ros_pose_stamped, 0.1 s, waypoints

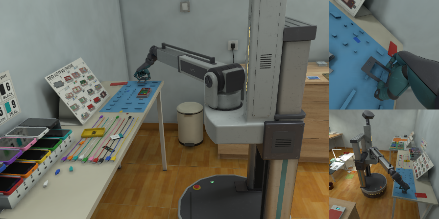R 546 -651 812, -2 -1 -100, 99 -11 -2, 20, tips 16 19 106, 16 77 105, 7 32 74, -8 28 67, -17 31 58. Base. Camera 204 1214 1405, 10 -91 -40, -99 -8 -7
pose: {position: {x: 0.5459, y: -0.6509, z: 0.8119}, orientation: {x: -0.745, y: -0.666, z: 0.011, w: 0.001}}
gripper: {position: 0.0200}
thumb: {thumb_x: 0.0165, thumb_y: 0.0195, thumb_z: 0.1061}
index: {index_x: 0.0164, index_y: 0.0773, index_z: 0.1053}
middle: {middle_x: 0.0066, middle_y: 0.0316, middle_z: 0.0742}
ring: {ring_x: -0.0084, ring_y: 0.0284, ring_z: 0.0673}
little: {little_x: -0.0169, little_y: 0.0309, little_z: 0.0579}
base: {forward: 0.0000, left: 0.0000, turn_left: 0.000}

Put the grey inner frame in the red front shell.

pose: {position: {x: 0.5459, y: -0.6503, z: 0.8144}, orientation: {x: -0.746, y: -0.666, z: 0.011, w: 0.001}}
gripper: {position: 0.0057}
thumb: {thumb_x: 0.0164, thumb_y: 0.0249, thumb_z: 0.1043}
index: {index_x: 0.0168, index_y: 0.0710, index_z: 0.1034}
middle: {middle_x: 0.0066, middle_y: 0.0312, middle_z: 0.0726}
ring: {ring_x: -0.0084, ring_y: 0.0285, ring_z: 0.0642}
little: {little_x: -0.0165, little_y: 0.0310, little_z: 0.0579}
base: {forward: 0.0000, left: 0.0000, turn_left: 0.001}
